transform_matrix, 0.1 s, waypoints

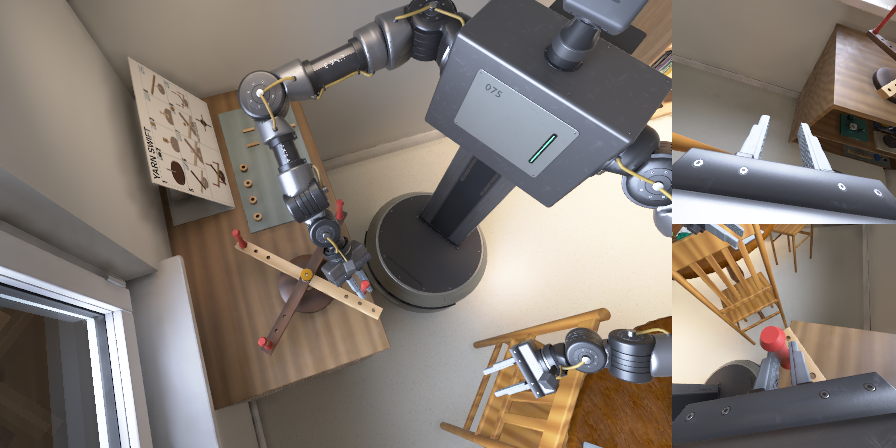R 509 -26 157, 8 73 -67, 99 -10 0, 15. L 466 341 151, 68 -31 -67, -42 -91 0, 41. Base. Camera 730 47 1142, -29 -23 -93, -67 75 2
right matrix: 0.067 0.995 0.077 0.509 0.671 -0.102 0.734 -0.026 0.738 0.003 -0.674 0.157; gripper: 0.015
left matrix: 0.605 -0.421 0.675 0.466 -0.280 -0.907 -0.315 0.341 0.745 0.001 -0.667 0.151; gripper: 0.041
base: 0.000 0.000 0.000

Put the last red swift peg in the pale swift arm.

right matrix: 0.069 0.995 0.079 0.509 0.671 -0.104 0.734 -0.027 0.739 0.003 -0.674 0.156; gripper: 0.000
left matrix: 0.601 -0.428 0.675 0.466 -0.285 -0.904 -0.319 0.342 0.746 -0.001 -0.666 0.151
base: 0.000 0.000 0.001
